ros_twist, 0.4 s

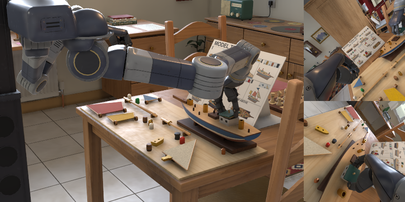R 613 -146 122, 14 -15 -98, 2 99 -15, 51, tips 14 14 124, 24 80 125, 6 80 125, -10 43 56, -22 41 51. L 454 288 263, 33 -9 -94, -91 25 -34, 0, tips 15 -42 124, 24 -50 125, 6 -50 125, -10 -41 60, -22 -41 55. Base. Camera -359 -1230 651, 50 81 -32, 85 -52 -1

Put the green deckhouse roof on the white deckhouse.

right_twist: {linear: {x: -0.001, y: 0.002, z: -0.008}, angular: {x: 0.19, y: 0.17, z: 0.00}}
right_gripper: {position: 0.036}
right_thumb: {thumb_x: 0.002, thumb_y: 0.001, thumb_z: -0.002}
right_index: {index_x: 0.000, index_y: 0.000, index_z: 0.000}
right_middle: {middle_x: 0.000, middle_y: 0.000, middle_z: 0.000}
right_ring: {ring_x: 0.000, ring_y: 0.000, ring_z: 0.000}
right_little: {little_x: 0.000, little_y: 0.000, little_z: 0.000}
left_twist: {linear: {x: 0.000, y: 0.000, z: 0.000}, angular: {x: 0.00, y: 0.00, z: 0.00}}
left_gripper: {position: 0.000}
left_thumb: {thumb_x: 0.000, thumb_y: 0.000, thumb_z: 0.000}
left_index: {index_x: 0.000, index_y: 0.000, index_z: 0.000}
left_middle: {middle_x: 0.000, middle_y: 0.000, middle_z: 0.000}
left_ring: {ring_x: 0.000, ring_y: 0.000, ring_z: 0.000}
left_little: {little_x: 0.000, little_y: 0.000, little_z: 0.000}
cmd_vel: {linear: {x: 0.000, y: 0.000}, angular: {z: 0.000}}
